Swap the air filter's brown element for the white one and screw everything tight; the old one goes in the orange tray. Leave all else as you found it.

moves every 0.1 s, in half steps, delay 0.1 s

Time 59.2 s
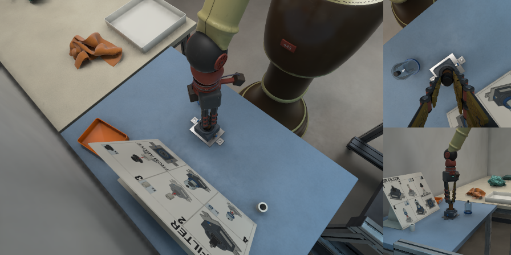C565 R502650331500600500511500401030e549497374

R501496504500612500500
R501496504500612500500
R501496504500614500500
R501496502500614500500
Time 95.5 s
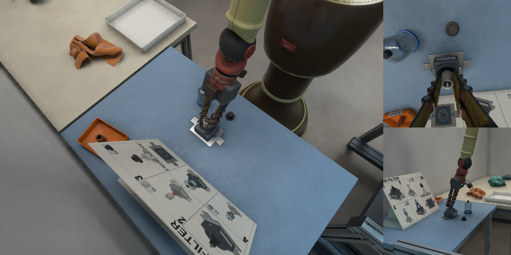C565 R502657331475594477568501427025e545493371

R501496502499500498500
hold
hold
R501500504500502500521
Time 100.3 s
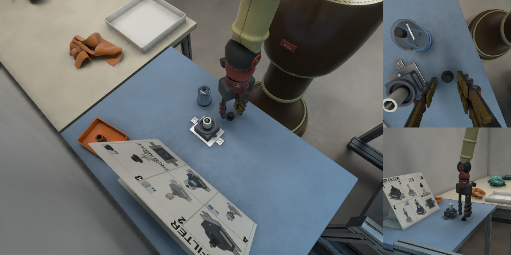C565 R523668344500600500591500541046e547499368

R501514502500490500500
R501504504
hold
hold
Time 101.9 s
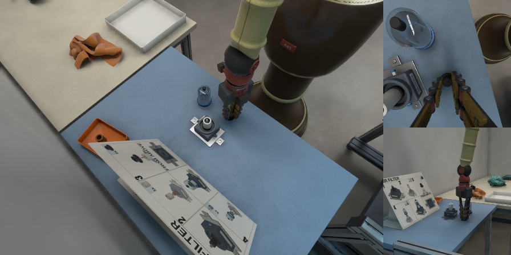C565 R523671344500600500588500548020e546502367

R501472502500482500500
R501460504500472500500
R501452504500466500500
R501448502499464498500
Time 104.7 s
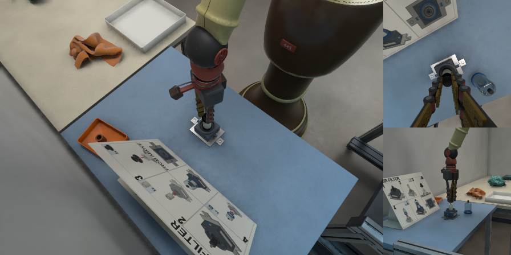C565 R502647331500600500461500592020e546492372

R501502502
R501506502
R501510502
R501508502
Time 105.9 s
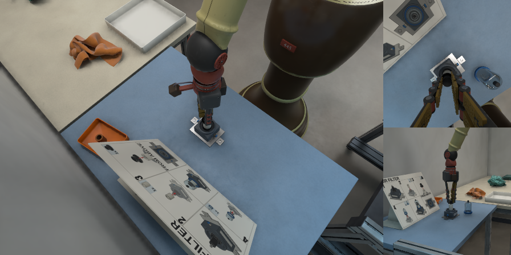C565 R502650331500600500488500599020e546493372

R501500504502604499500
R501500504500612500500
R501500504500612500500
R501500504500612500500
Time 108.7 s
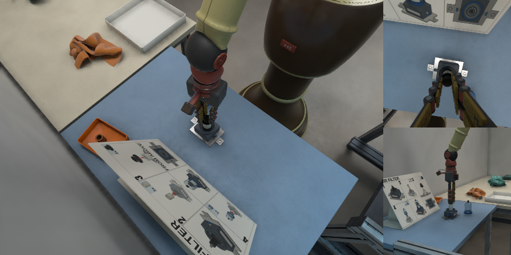C565 R502650331500600499416500554020e546494372

hold
hold
R501496504500500500500
hold
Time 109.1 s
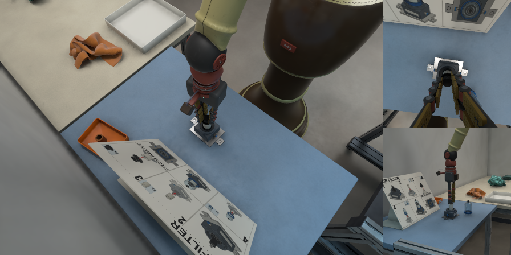C565 R502650331500600500416500555020e546494372

hold
hold
R501496502500500500500
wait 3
R501496502500498500510
R501494504
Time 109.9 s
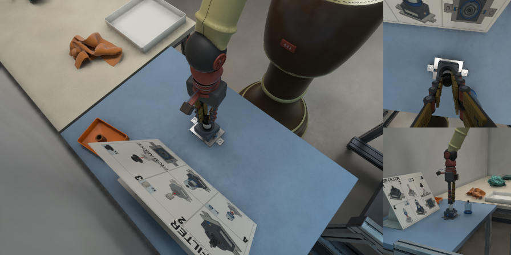C565 R502650331500600500417501556020e546494372

R499494504500496500500
R499494504501496502500
R501494504501488502500
R501496502500452500500
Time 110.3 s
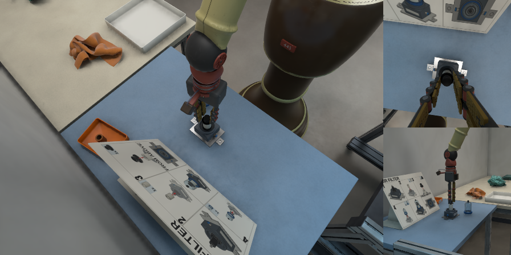C565 R502650331500600500415500553030e546494372

R501496502499412498500
R501498502499392498500
R501498502498388501500
R499496502498386501500
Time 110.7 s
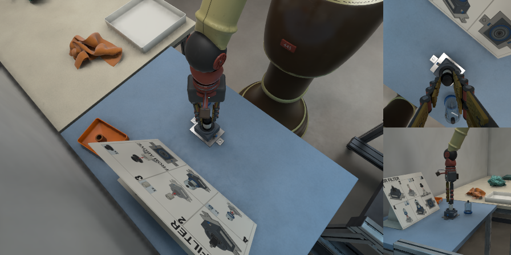C565 R502650331501600500400501493030e546494372

R501496504500386500500
R501496504500388500500
R501498502500388500500
R499496502498386499500
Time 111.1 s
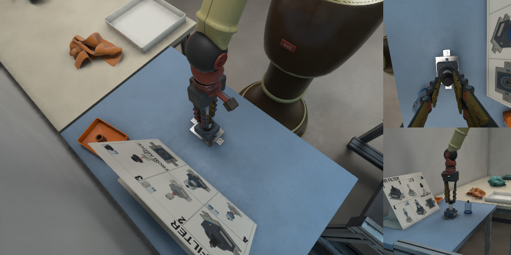C565 R502650331500600500437500422030e546494372

R501498504499386498500
R499498504500388500500
R501498502500388500500
R501496502498386501500
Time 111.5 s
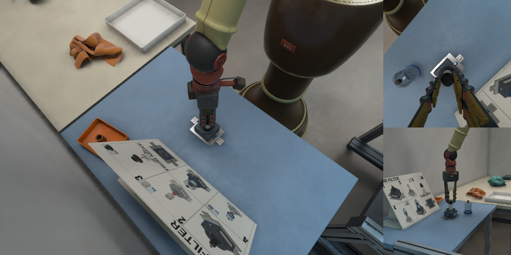C565 R502650331500600501514501401030e546494372

R501496502498386501500
R501496504500388500500
R501498502500388500500
R499498502500386500500
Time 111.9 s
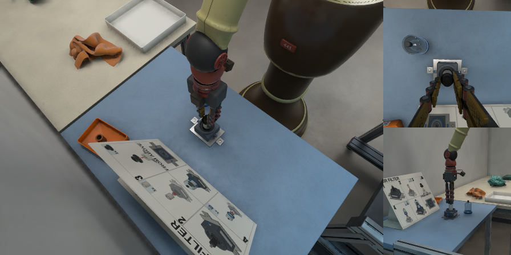C565 R502650331500600501582500443030e546494372

R499498502500386500500
R501496502500388500500
R501496502498388501500
R501496502498386499500
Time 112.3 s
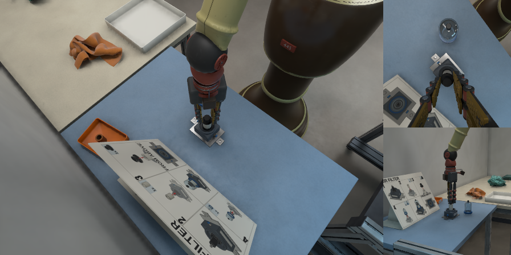C565 R502650331500600501598500522030e546494372

R501496504499386498500
R499496502500388500500
R499498502498388501500
R501498502498386501500
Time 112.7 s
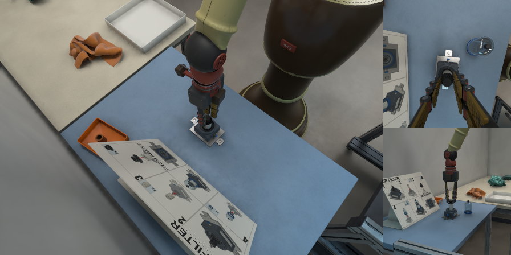C565 R501650331500600500550500587030e546494372

R501498504500386500470
R501496504500388500500
R501496504498396501500
R501496502498434501500
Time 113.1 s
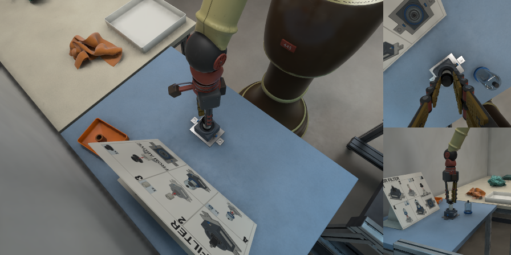C565 R501650331500600500471500596027e546494372

R501496502500482500500
R502496506500542500500
R502496506500590500500
R502496506500612500500
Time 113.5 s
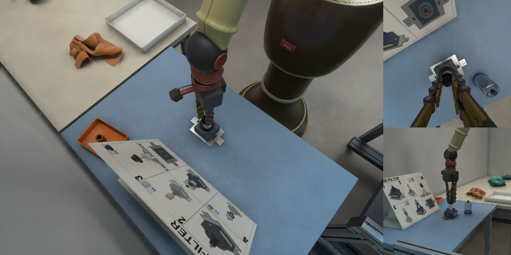C565 R502650331500600500473500596020e546494372

R501496504502614499500
R501496504502614499500
R501496504500614500500
R501496504499614498500
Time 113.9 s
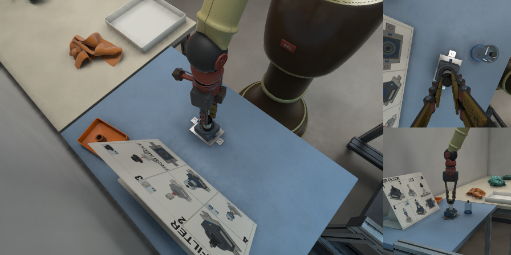C565 R501650331499600500552500585020e547494372

R501496504499614498500
R501496504500614500500
R501496504502614499500
R501496502502614499500
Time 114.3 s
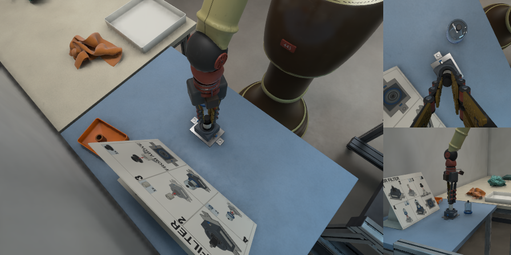C565 R502650331499600500598501519020e547494373

R501496502500614500500
R501496502500612500500
R501496502500612500500
R499496502500614500500
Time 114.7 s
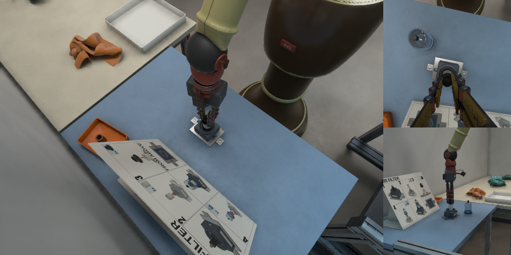C565 R502650331500600501581500441020e547495372

R499496502500614500500
R499496502500614500500
R499496502501614502500
R499496502501614502500
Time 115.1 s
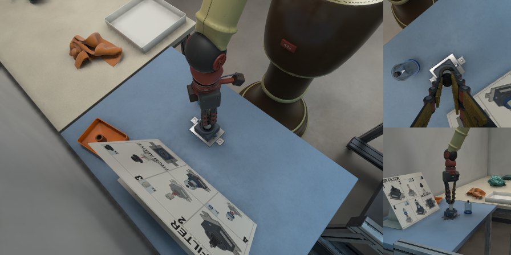C565 R502650331501600500511500401020e546495372

R499496502500612500500
R499496504500612500500
R499496504500614500500
R499496504501614502500
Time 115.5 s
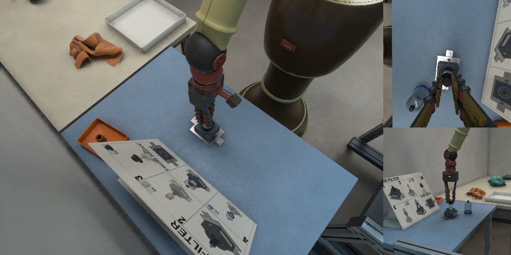C565 R502650331501600500435500424020e546495373

R499496504502614501500
R499496504502612499500
R499496504500612500500
R499496504501614502500
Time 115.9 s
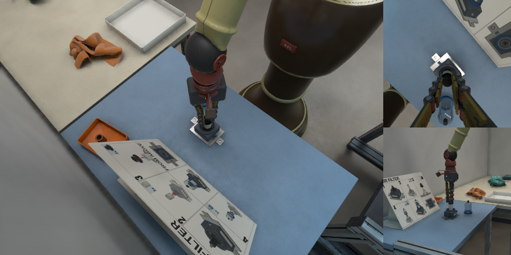C565 R502650331501600500400501497020e547495373

R499496504501606502500
R499496504500568500500
R499496504500526500500
hold
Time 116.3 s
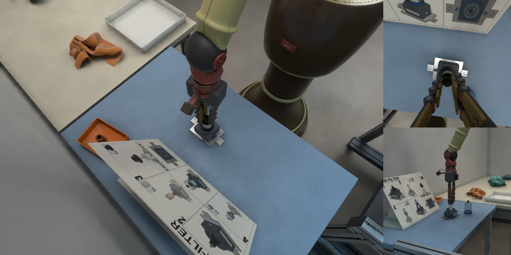C565 R502650331500600499416501555020e547495373

hold
R499496504500498500510
R499496504500496500500
hold
R499496504501488502500
R499496504501450502500
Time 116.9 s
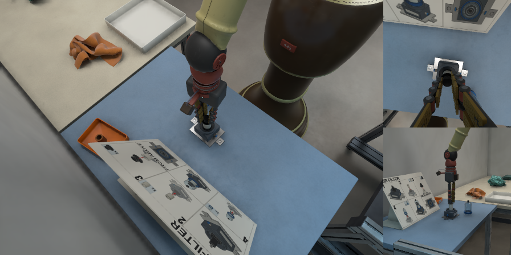C565 R502650331500600500416501555020e547495373

R501498504500410500500
R501498504500390500500
R501498504500388500500
R501496502500388500500
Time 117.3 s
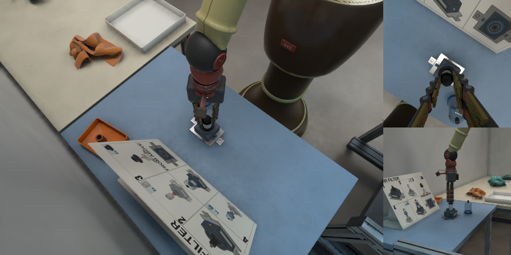C565 R501650331500600500400500504030e547495373

R501496502499386498500
R501496502499386498500
R501496504500388500500
R501496504498388501500
